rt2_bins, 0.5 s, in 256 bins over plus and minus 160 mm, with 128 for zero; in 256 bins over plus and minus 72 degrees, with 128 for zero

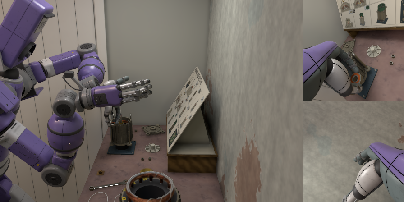R 544 -237 490, 83 53 18, 52 -85 10, 96, tips 15 -12 123, 21 106 124, 4 106 125, -13 107 122. L 445 124 193, 0 -1 -100, -70 -72 1, 24, tips 15 -25 125, 24 -63 125, 7 -64 126, -10 -43 56. Base. Camera 525 -1099 747, 7 93 -35, 100 -8 0

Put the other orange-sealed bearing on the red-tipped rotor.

0 128 128 128 128 128 128 0 128 128 128 128 128 128 128 128 128 128 128 128 151 199 161 128 128 160 231 128 128 128 128 128 128 128 128 128 128 128 128 128 128 128
